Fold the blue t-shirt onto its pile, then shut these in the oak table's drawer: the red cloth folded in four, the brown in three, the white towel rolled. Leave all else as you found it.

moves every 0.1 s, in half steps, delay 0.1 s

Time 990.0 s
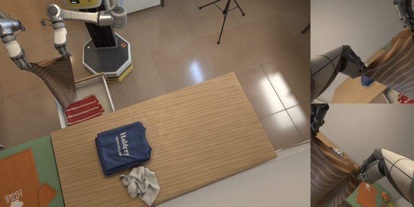C570 R323785407512593465543463418000t517539635i526555636m506553636r489551632e245752511 L374785424513593465487537592000t517457635i523444636m506450634r489449631e448774483

R498498502t503524491 L513498508t503475490e515482508
R498496502t503524491 L513498508t503475490e515484508
Rt503524491 L515498506t503475490
R500496502t503524491 L513498506t503475490
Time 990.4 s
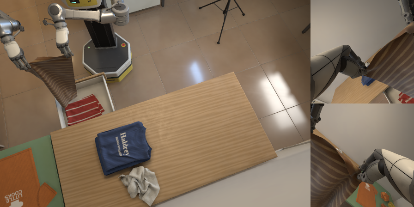C570 R322785406512593465543463418000t517539635i526555636m506553636r489551632e245752511 L377785425513593465487537592000t517457635i523444636m506450634r489449631e452770485

R500498502t503524491 L509498505t503475490
Rt503524491 Lt503475490
Rt503524491 Lt503475490
Rt503524491 Lt503475490
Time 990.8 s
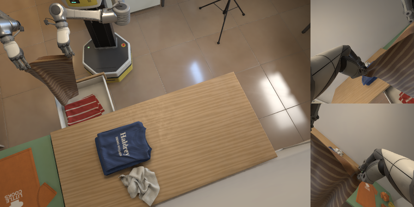C570 R322785406512593465543463418000t517539635i526556636m506553636r489551632e244752511 L378785425513593465487537592000t517457635i523444636m506450634r489449631e453770485

Rt503524491 Lt503475490
Rt503524491 Lt503475490
Rt503524491 Lt503475490
Rt503524491 Lt503475490
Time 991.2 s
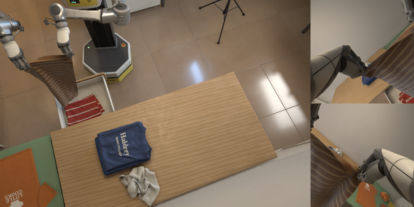C570 R322785406512593465543463418000t517539635i526556636m506553636r489551632e244752511 L378785425513593465487537592000t517457635i523444636m506450634r489449631e453770485

Rt503524491 Lt503475490
Rt503524491 Lt503475490
Rt503524491 Lt503475490
Rt503524491 Lt503475490
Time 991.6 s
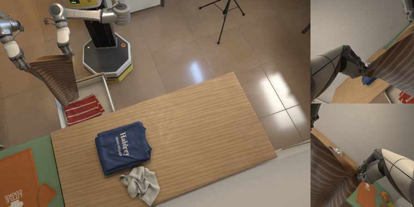C570 R322785406512593465543463418000t517539635i526556636m506553636r489551632e244752511 L378785425513593465487537592000t517457635i523444636m506450634r489449631e453770485

Rt503524491 Lt503475490
Rt503524491 Lt503475490
Rt503524491 Lt503475490
Rt503524491 Lt503475490
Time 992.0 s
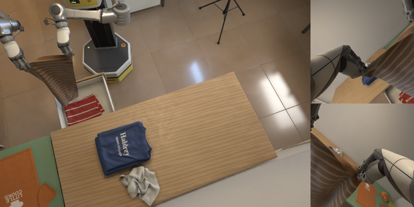C570 R322785406512593465543463418000t517539635i526556636m506553636r489551632e244752511 L378785425513593465487537592000t517457635i523444636m506450634r489449631e453770485

Rt503524491 Lt503475490
Rt503524491 Lt503475490
Rt503524491 Lt503475490
Rt503524491 Lt503475490
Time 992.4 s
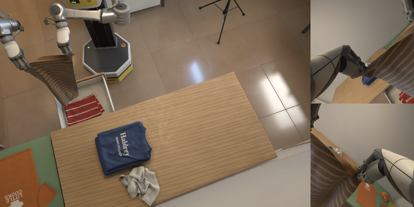C570 R322785406512593465543463418000t517539635i526556636m506553636r489551632e244752511 L378785425513593465487537592000t517457635i523444636m506450634r489449631e453770485

Rt503524491 Lt503475490
Rt503524491 Lt503475490
Rt503524491 Lt503475490
R509498505t503524491 L509492505t503475490
R515498508t503524491 L515486508t503475490
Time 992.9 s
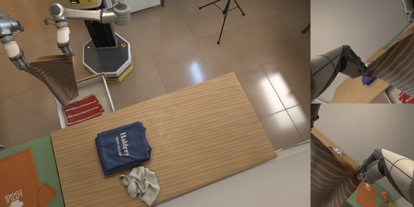C570 R322785406512593465543463418000t517539635i526556636m506553636r489551632e244752511 L378785425513593465487537592000t517457635i523444636m506450634r489449631e453770485

R519496510t503524491 L519484508t503475490
R521496511t503524491 L519482510t503475490
R521498509t503524491 L517482510t503475490
R519498508t503524491 L517482508t503475490
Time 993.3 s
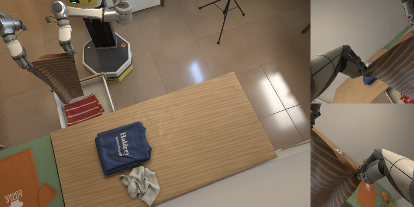C570 R326785408512593465543463418000t517539635i526556636m506553636r489551632e245752510 L382782427513593465487537592000t517457635i523444636m506450634r489449631e456769487

R519498508t503524491 L517482506t503475490e515488508
R519498508t503524491 L517484508t503475490e515478512
R513498508t503524491 L511488507t503475490
Rt503524491 Lt503475490
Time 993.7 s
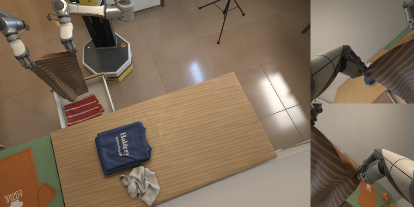C570 R329785409512593465543463418000t517539635i526555636m506553636r489551632e247752509 L385779427513593465486537592000t517457635i523444636m506450634r489449631e459766489

Rt503524491 Lt503475490
Rt503524491 Lt503475490
Rt503524491 Lt503475490
Rt503524491 Lt503475490
